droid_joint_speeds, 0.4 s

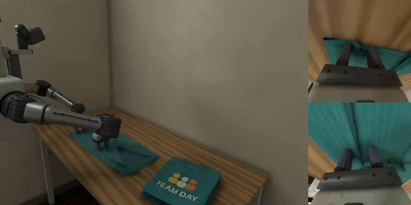R joints 72 47 -99 111 68 -74 -15, 455 -215 18, 3 0 -100, 99 -13 3, 45. L joints 81 27 -109 98 77 -68 -23, 495 99 17, 2 0 -100, 99 -13 2, 45. Torso joints 273. Base. Camera -271 -1211 690, 75 60 -29, 63 -77 3

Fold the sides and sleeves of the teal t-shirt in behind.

[0.03, 0.01, -0.06, 0.04, 0.00, 0.03, 0.04, 0.62, -0.01, 0.02, -0.01, 0.05, -0.02, 0.00, 0.04, 0.62, 0.002, 0.000, 0.000, 0.000]
